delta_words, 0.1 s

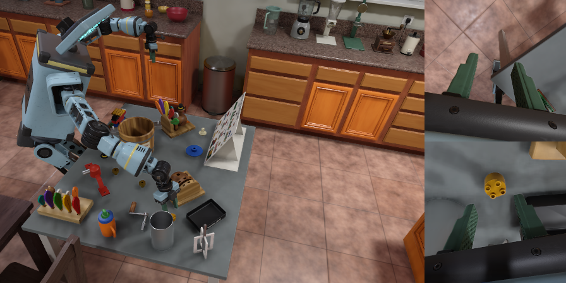R -111 1134 899, 20 96 -18, 64 1 77, 48. L -342 918 1976, 0 100 0, 41 0 -91, 44. Base. Camera 1202, 4 63 78, 100 -7 0

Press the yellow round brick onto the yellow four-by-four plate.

R right 5 down 26 tipaway 0 L right 0 B500500500
